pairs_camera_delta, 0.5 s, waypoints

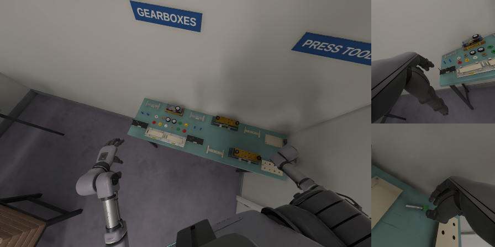R 667 240 867, 2 32 95, 94 31 -12, 20, tips 15 29 124, 22 65 125, 5 64 125, -11 40 66, -27 38 59. L -354 154 693, 1 14 99, 10 98 -14, 96, tips 15 12 123, 26 -105 124, 5 -106 125, -16 -106 122, -40 -102 103. Base. Camera 933, 0 -36 -93

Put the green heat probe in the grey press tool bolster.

R: position x=-1 y=+8 z=+22 rotation rx=+0.3 ry=+0.6 rz=+1.7 thumb thumb_x=+0 thumb_y=+1 thumb_z=+0 index index_x=+0 index_y=-1 index_z=+0 middle middle_x=+0 middle_y=+0 middle_z=+0 ring ring_x=+0 ring_y=+0 ring_z=-1 little little_x=+0 little_y=+0 little_z=-1 | L: position x=+0 y=+0 z=+0
